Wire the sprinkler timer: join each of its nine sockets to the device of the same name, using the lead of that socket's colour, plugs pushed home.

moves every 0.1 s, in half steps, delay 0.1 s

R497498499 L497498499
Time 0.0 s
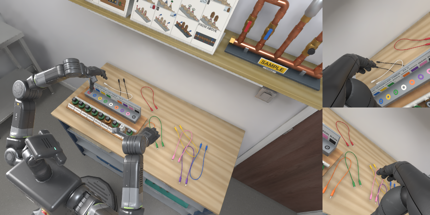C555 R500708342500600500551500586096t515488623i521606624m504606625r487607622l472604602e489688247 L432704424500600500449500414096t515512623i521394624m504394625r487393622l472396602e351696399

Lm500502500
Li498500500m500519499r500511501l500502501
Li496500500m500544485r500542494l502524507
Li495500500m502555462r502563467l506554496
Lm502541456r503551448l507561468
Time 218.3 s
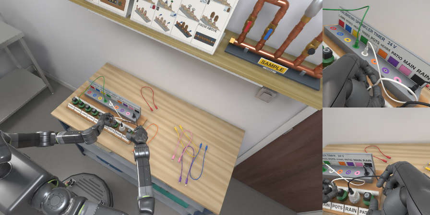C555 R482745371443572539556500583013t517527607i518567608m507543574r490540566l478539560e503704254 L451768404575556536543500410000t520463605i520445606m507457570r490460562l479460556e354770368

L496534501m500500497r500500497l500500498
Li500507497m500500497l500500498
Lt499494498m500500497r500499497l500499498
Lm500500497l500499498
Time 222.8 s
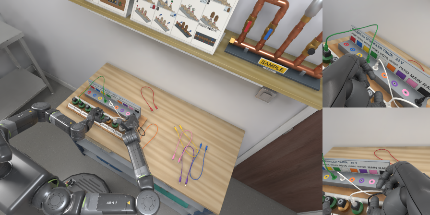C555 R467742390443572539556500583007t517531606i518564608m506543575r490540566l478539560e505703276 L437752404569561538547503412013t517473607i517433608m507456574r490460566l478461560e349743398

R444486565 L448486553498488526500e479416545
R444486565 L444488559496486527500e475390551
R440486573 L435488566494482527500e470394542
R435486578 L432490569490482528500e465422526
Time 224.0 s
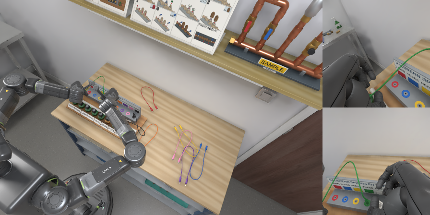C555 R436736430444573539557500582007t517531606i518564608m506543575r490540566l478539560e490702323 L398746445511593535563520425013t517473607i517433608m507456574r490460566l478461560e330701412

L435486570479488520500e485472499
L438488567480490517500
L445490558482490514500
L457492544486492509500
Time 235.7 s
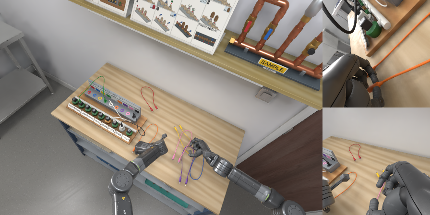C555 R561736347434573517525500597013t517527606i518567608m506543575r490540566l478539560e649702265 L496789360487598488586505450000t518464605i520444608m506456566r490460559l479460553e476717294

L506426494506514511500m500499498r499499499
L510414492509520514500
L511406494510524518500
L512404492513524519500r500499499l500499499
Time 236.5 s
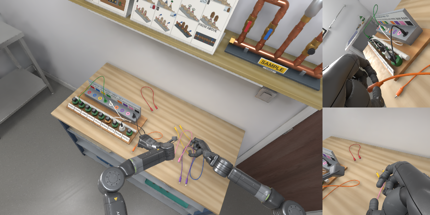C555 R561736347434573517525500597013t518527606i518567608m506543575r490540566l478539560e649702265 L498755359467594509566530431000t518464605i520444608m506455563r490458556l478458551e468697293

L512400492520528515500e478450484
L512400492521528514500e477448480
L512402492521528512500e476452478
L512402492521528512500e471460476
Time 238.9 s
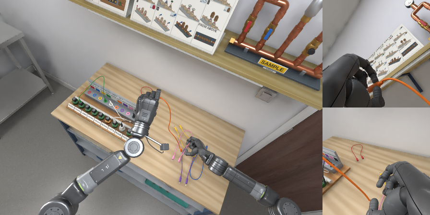C555 R554736349434573517525500597013t518527606i518567608m506543575r490540566l478539560e643702269 L509641364527527592491596474000t518464606i520444608m506455563r490457556l478458550e436674265

R429498515 L505424503513516494500
R445496512 L504442501509512495500
R466498507 L506466500505508496500
R485496501 L504482499
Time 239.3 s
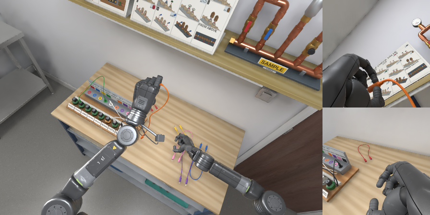C555 R540736353434573517525500597013t518527606i518567608m506543575r490540566l478539560e631703275 L510625366539518590493598483000t519464606i520444608m506455563r490457556l478458550e439671268

hold
hold
hold
hold
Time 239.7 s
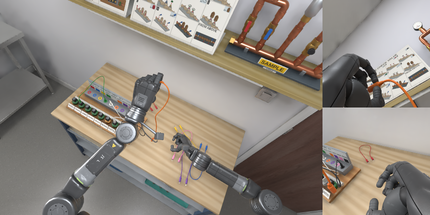C555 R538736353434573517525500597013t518527606i518567608m506543575r490540566l478539560e629703275 L510623366541517590493599484000t519464606i520444608m506455563r490457556l478458550e439671268

hold
L503498495
L504498494
hold
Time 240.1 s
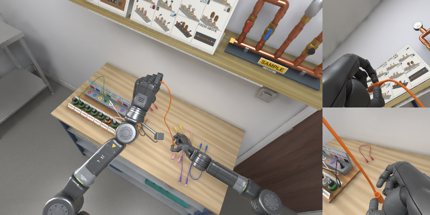C555 R538736353434573517525500597013t518527606i518567608m506543575r490540566l478539560e629703275 L510623366541517590493599484000t519464606i520444608m506455563r490457556l478458550e439672268

hold
hold
hold
hold
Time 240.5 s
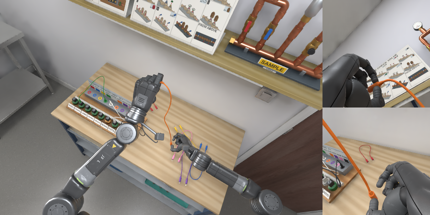C555 R538736353434573517525500597013t518527606i518567608m506543575r490540566l478539560e629703275 L510623366541517590493599484000t519464606i520444608m506455563r490457556l478458550e439672268

hold
hold
hold
hold
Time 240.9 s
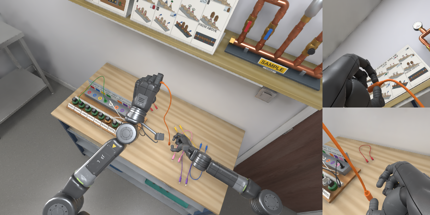C555 R538736353434573517525500597013t518527606i518567608m506543575r490540566l478539560e629703275 L510623366541517590493599484000t519464606i520444608m506455563r490457556l478458550e439672268

hold
L505496496
R501500497500500494500 L512498492
R501504496500502487500 L522498489
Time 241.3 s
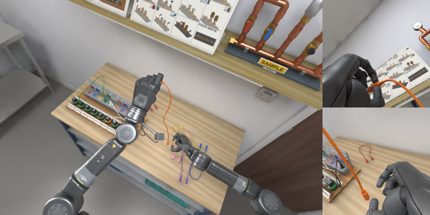C555 R538736353434573517525500597013t518527606i518567608m506543575r490540566l478539560e629703275 L510623366541517590493599484000t519464606i520444608m506455563r490457556l478458550e439672268

R498506494501502485500 L529498486
R498508494501500483500 L531496486
R498506494501500483500 L531496486
R499504496499500485500 L529496486
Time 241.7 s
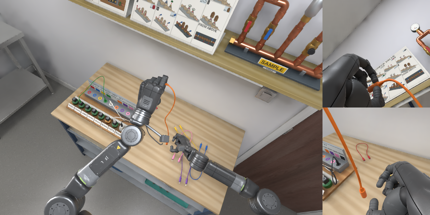C555 R537738353442579518526497597013t518527606i518567608m506543575r490540566l478539560e626701276 L515623364541517590493598484000t519464606i520444608m506455563r490457556l478458550e441671269

R501502496499500492500 L520498491
R501500496
hold
hold
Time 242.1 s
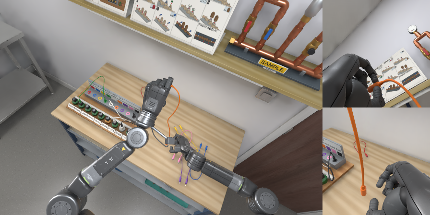C555 R537739352447583517525496597013t518527606i518567608m506543575r490540566l478539560e623699277 L519623363541517590493599484000t519464606i520444608m506455563r490457556l478458550e442670270

hold
hold
hold
hold
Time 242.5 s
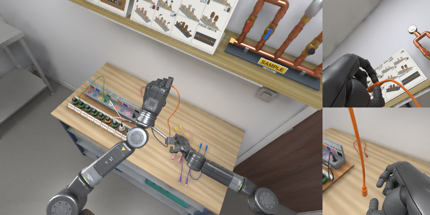C555 R537739352447583517525496597013t518527606i518567608m506543575r490540566l478539560e623699277 L519623363541517590493599484000t519464606i520444608m506455563r490457556l478458550e442670270

R496498499502500506500e496498501
R487498500503500509500
R481498500507500515500
R479500501508498518500
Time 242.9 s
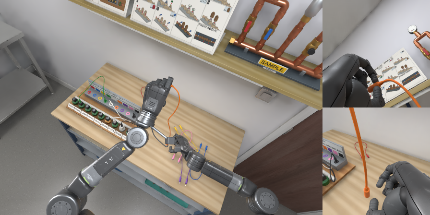C555 R536739353445581518526496597013t518527606i518567608m506543575r490540566l478539560e623699277 L519623363541517590493599484000t519464606i520444608m506455563r490457556l478458550e442670270

R482500502506498519500
R485500501504498513500
R491498499503500508500
hold
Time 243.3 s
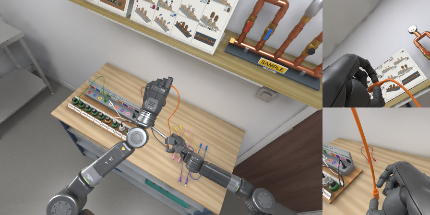C555 R531739354436574521525495597013t518527606i518567608m506543575r490540566l478539560e623704277 L519623363541517590493599484000t519464606i520444608m506455563r490457556l478458550e442670270

L503496495
hold
hold
hold
R505496496t500505500i500495500 Lt503490495
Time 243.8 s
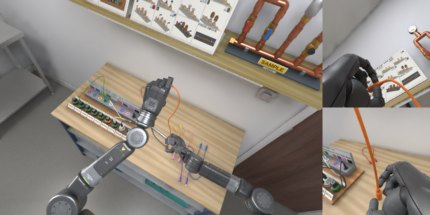C555 R531739354435573521525495597013t518527606i518567608m506543575r490540566l478539560e623705277 L519623363541517590493599484000t519464606i520444608m506455563r490457556l478458550e442670270

R509494495499500498500
Ri500495500
Rt500502500i501495500
Ri501495500
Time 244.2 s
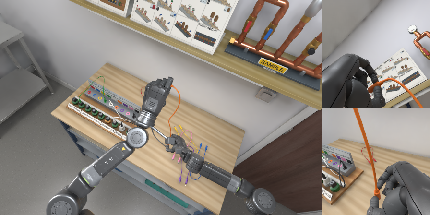C555 R532739353435573521525495597006t518532606i518562608m506543574r490540566l478539560e624704277 L519623363541517590493599484000t520465606i520444608m506455563r490457556l478458550e442670270

Rt500502500i501495500
Rt500503500i500495500
Rt500499499i500499499
Rt501504498i501495497m500500498r500500498l500501499
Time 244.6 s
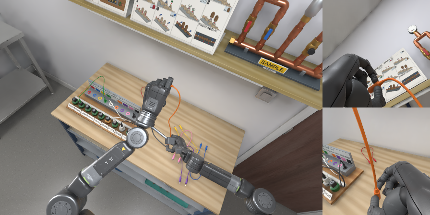C555 R531739353436574521525495597002t517533607i519557609m506543574r490540566l478539560e624704277 L519623363541517590493599484000t520465606i520444608m506455563r490457556l478458550e442670270

Rt501509495i502491494m500500497r500500497l501500497
Rt501512494i502489493m500500497l501501497
R503498497m500500497r500500497
Rt501509496i502490495m500500497r500500497l501500497
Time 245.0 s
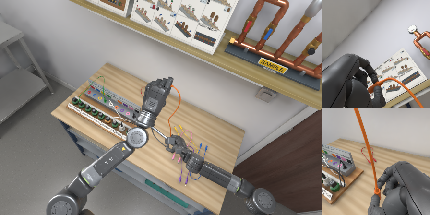C555 R531739353436574521525495597000t518535605i519556607m506543572r490540564l479539557e624704277 L519623363541517590493599484000t520465606i520444608m506455563r490457556l478458550e442670270

Rt501507498i502492496m500500497l500500498
Rt500504499i501494498m500500497r500500497l500500498
Rm500500497r500500497l500500498
Ri500494497m500500497l500501498
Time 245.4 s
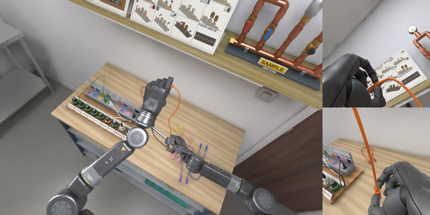C555 R532739353435574521525495597000t518535606i520556608m507543568r491540560l479540555e624704277 L519623363541517590493599484000t520465606i520444608m506455563r490457556l478458550e442670270

Rm500500497r499501498l500501498
hold
Rm500501498r500501498l500501498 B501502500
B502507500
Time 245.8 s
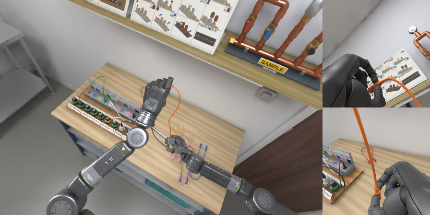C555 R532739353436574521525495597000t517534606i518556608m507543565r490541558l479541552e624704277 L519623363541517590493599484000t520465606i520444608m506455563r490457556l478458550e442670270

B503512500
Rm500501499r499502499 B504518500
B506523500
B507529500
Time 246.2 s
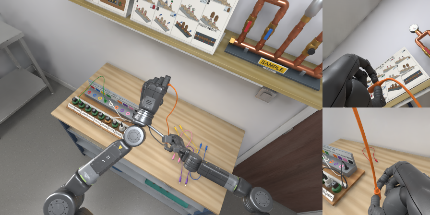C555 R528739355435573521525495597001t517534606i518556608m507545563r490541556l478541551e619704279 L515623365541517590493598484000t520465606i520444608m506455563r490457556l478458550e437670272

B509533500
B510538500
B511542500
B511546500
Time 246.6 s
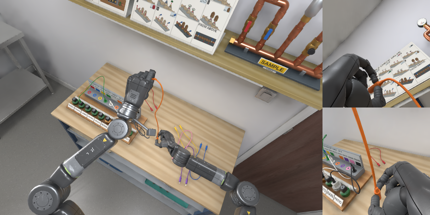C555 R514739361435573521525495597001t517534606i518556608m507545563r490543556l478541551e606704285 L501623371541517590493599484000t520465606i520444608m506455563r490457556l478458550e424670278

B513550500
B514553500
B514556500
B514558500
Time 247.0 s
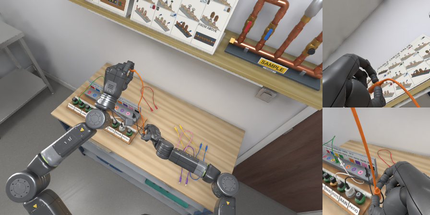C555 R494739370435573521525495597001t517534606i518556608m507545563r490543556l478541551e586704294 L481623379541517590493599484000t520465606i520444608m506455563r490457556l478458550e404670287

B516561500
B516563500
B516563500
B516563500
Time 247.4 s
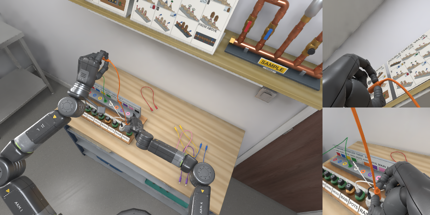C555 R469739380435573521525495597001t517534606i518556608m507545563r490543556l478541551e561704304 L457623390541517590493599484000t520465606i520444608m506455563r490457556l478458550e379670297

B516562500
B516563499
B516561499
B516560500
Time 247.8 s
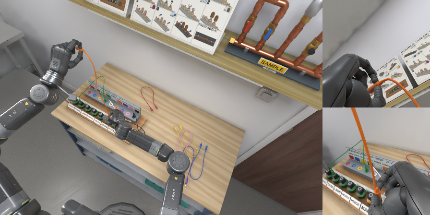C555 R443739392436574521525495597001t517534606i518556608m507545563r490543556l478541551e536704315 L431623401541517590493599484000t520465606i520444608m506455563r490457556l478458550e354670309

Lt500490495i501511493 B515558501
B514556500
B513553500
B513550500
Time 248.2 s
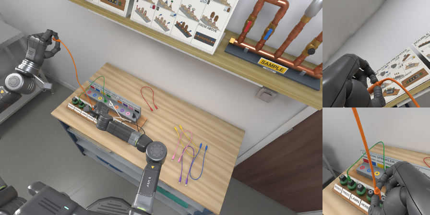C555 R419739403436574521525495597001t517534606i518556608m507545563r490543556l478541551e512704326 L406624412541517590493598484000t520465606i519444607m506455563r490457556l478458550e330670319

B512546500
B511542500
B510538500
B508532500
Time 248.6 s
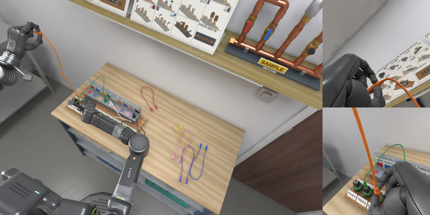C555 R400739411436574521525495597001t517534606i518556608m507545563r490543556l478541551e493704334 L388623420541517590493599484000t520465606i519444608m506455563r490457556l478458550e311670328

B507528500
R503496495 B506522500
B505517500
B503512500
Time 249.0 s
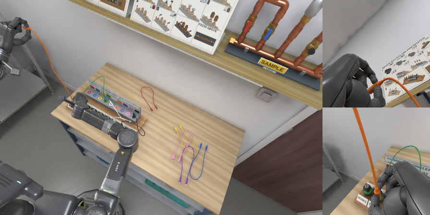C555 R388739416436574521525495597001t517534606i518556608m507545563r490543556l478541551e481704339 L376623426541517590493599484000t520465606i519444608m506455563r490457556l478458550e299670333

B501507500
hold
hold
hold
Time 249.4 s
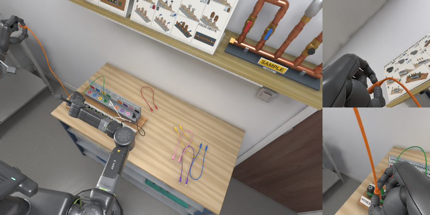C555 R385739417436574521525495597001t517534606i518556608m507545563r490543556l478541551e478704341 L372623427541517590493599484000t520465606i519444608m506455563r490457556l478458550e296670334

hold
hold
hold
hold
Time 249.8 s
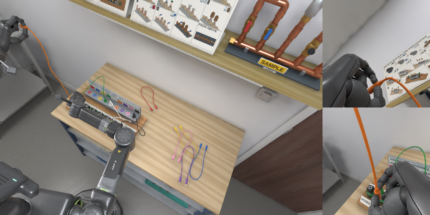C555 R385739417435573521525495597001t517534606i518556608m507545563r490543556l478541551e477704341 L373623427541517590493599484000t520465606i519444608m506455563r490457556l478458550e296670334

hold
hold
hold
hold
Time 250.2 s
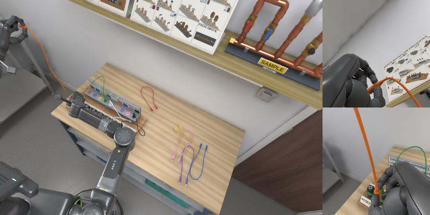C555 R385739417436574521525495597001t517534606i518556608m507545563r490543556l478541551e478704341 L373623427541517590493599484000t520465606i519444608m506455563r490457556l478458550e296670334

Lt499489495
R503498497 L502500499
R511498501500504500500 L505508503496502499500
R522498503500510500500 L513522508489504499500
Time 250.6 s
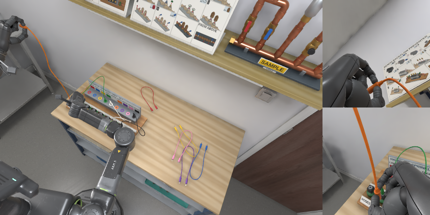C555 R385739417436574521525495597001t517534606i518556608m507545563r490543556l478541551e478704341 L373623427541517590493599484000t518465606i519444608m506455563r490457556l478458550e296670334

R538496506500516500500 L521540518480506498500
R552496512500520500500 L528556527473506496500
R564498517500526500500 L532570534469508495500
R571498517500530500500e523496492 L537578536465508497500e525484511
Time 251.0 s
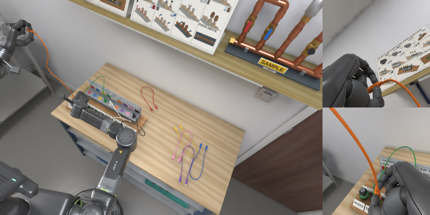C555 R392739419438574527535495593001t517534606i518556608m507545563r490543556l478541551e481705340 L376632431544528585494596472000t518464606i519444608m506455563r490457556l478458550e297670335

R573498518498530501500e521494493 L537582541463508495500e532478513
R573496518498530501500e519496494 L536580539463506495500e536476513
R573498518500532500500e517500494 L536584539462506494500e542478518
R575498517500532500500e515500495 L537584541460504494500e550474517
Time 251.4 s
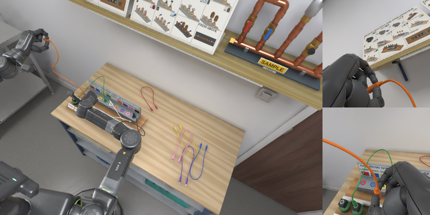C555 R407739424445574539554496584001t517534606i518556608m507545563r490543556l478541551e485704338 L384650439550547573495586449000t518464606i519444608m506455563r490457556l478458550e303666338

R573498518500532500500e513498496 L537584541461502496500e561468518
R573498518498530501500 L536580539463502497500e566474520
R571498519498530501500 L533580536463500495500e561492526
R571498519500530500500 L531582530465500495500e546524537
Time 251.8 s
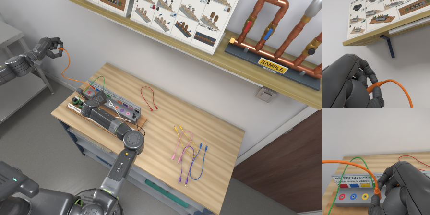C555 R423739428455574550572496570001t517534606i518556608m507545563r490543556l478541551e488704337 L391669448554563556496568427000t518464606i519444608m506455563r490457556l478458550e315661342

R571498519500530500500 L525586517466504494500e521552539
R571500519500532500500 L516592503466510492500e503564535
R564504517500532500500 L506592485470514491500
R555512513500532500500 L499594473472518490500
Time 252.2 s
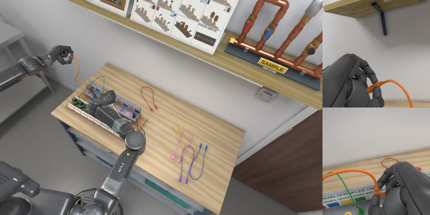C555 R438739433466574558585497552001t517534606i518556608m507545563r490543556l478541551e490704337 L396688452558573537496548413000t518464606i519444608m506455563r490457556l478458550e320669349

R540528508498530501500 L496598463474520492500
R527542506500530500500 L493598460474520492500
R513558502500532500500 L494600458473518494500
R506568498500530500500t501504499i502493496e450534514 L493600460472518497500e483564506
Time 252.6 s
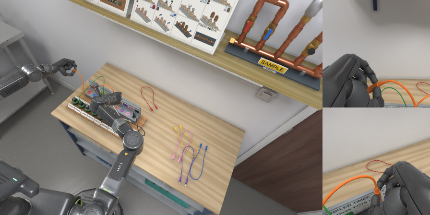C555 R448745436480574564594498533001t517534606i518556608m507545563r490543556l478541551e486707338 L396708445566574515486531406000t518464606i519444608m506455563r490457556l478458550e314684352

R501568497500526500500t501505498i502493495e451534510 L496598461474518498500e491560505
R501564497500522500500t500504499i501493496e454534507 L496596461474518498500e496560506
R501558496500516500500t500505498i500494496e461532504 L496594463475516500500e499556504
R501550496500510500500 L496586468479512501500e504548505
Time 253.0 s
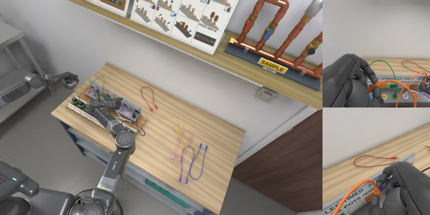C555 R449759436492574566599498514001t518534607i519556608m507545563r490543556l478541551e477715340 L394729436568573492474513404000t518464606i519444608m506455563r490457556l478458550e310697353

R501540497 L499574473484510501500
R503532497t501506497i501494497 L500556481490506501500
R501522497 L501538489494504502500
R501514497 L501520496
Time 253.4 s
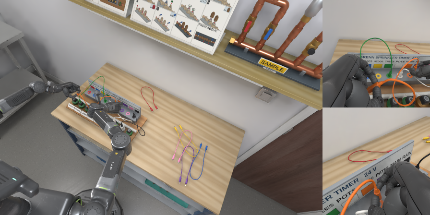C555 R449769436495574567600498509002t517534607i519556608m507545563r490543556l478541551e473719340 L393745431566572478467501405000t518464606i519444608m506455563r490457556l478458550e311705353

hold
L501500497
hold
hold
hold
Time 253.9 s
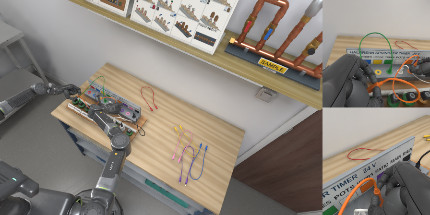C555 R449771436495574567600498510001t518534606i519556608m507545563r490543556l478541551e472721340 L393748430566572477467500406000t518464606i519444608m506455563r490457556l478458550e311707353

R503504501501500502500
R503510503503500503500
R503510501
R502508499503500501500
R501506497
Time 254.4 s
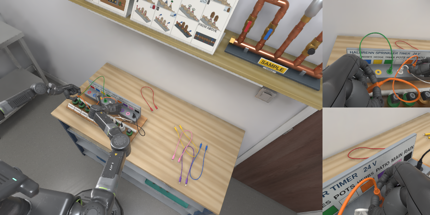C555 R449772437494574568600499510001t518534606i519556608m507545563r490543556l478541551e472722340 L393748430566572477467500406000t518464606i519444608m506455563r490457556l478458550e311707353

R501506497
R501504497
R501504497
hold
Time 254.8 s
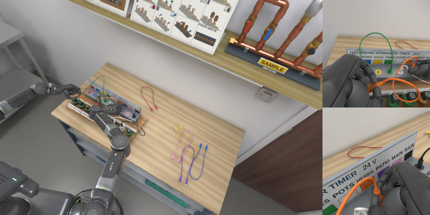C555 R449774437494573568600499510001t518534606i519556608m507545563r490543556l478541551e471723340 L393748430566572477467500406000t518464606i519444608m506455563r490457556l478458550e311707353

hold
Rt500507497i501492497
Rt501509496i502491496
Rt501510495i502490494
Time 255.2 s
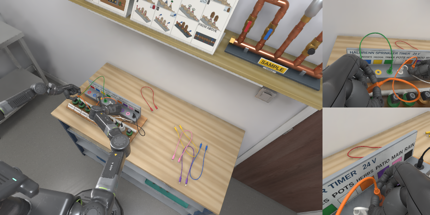C555 R449774437494573568600499510001t518534606i519556608m507545563r490543556l478541551e471723340 L393748430566572477467500406000t518464606i519444608m506455563r490457556l478458550e311707353

Rt501512494i502489493
Rt501510495i502490494
hold
R504498499t500506498i497493496
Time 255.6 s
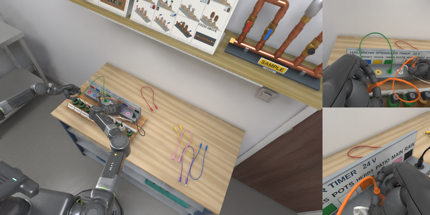C555 R449774437494573568600499510000t518535605i523555608m507545563r490543556l478541551e471723340 L393748430566572477467500406000t518464606i519444608m506455563r490457556l478458550e311707353

hold
Ri498494496
Rt501507497i501492495
Rt501509496i502490494
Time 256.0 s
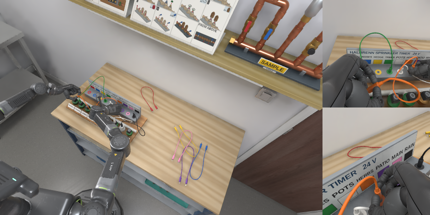C555 R449774437494573568600499510000t517535606i519556608m507545563r490543556l478541551e471723340 L393748430566572477467500406000t518464606i519444608m506455563r490457556l478458550e311707353

Rt501510496i501489494
Rt501507497i500492495
Rt501506498i500493496
Rt501507497i502492495
